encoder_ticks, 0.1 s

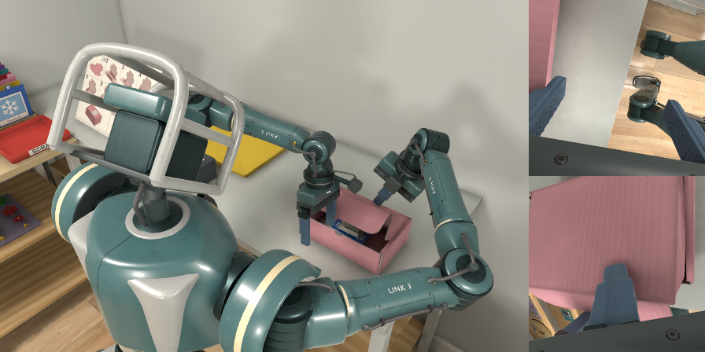R joints 83 40 -67 79 -80 91 42, 541 -170 173, 0 42 -91, -4 -91 -42, 0. L joints 105 4 -101 85 -64 75 -15, 397 -87 137, -15 -14 -98, -99 4 14, 96. Torso joints 329. Base. Camera -295 -470 882, 63 49 -60, 60 -80 -2
2989,2504,1282,2952,1140,3082,2527,0,3242,2090,894,3016,1323,2904,1873,96,329,0,0,2048

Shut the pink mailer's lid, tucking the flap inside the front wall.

2983,2510,1282,2964,1139,3077,2531,0,3234,2090,874,3033,1285,2870,1886,96,329,0,0,2048
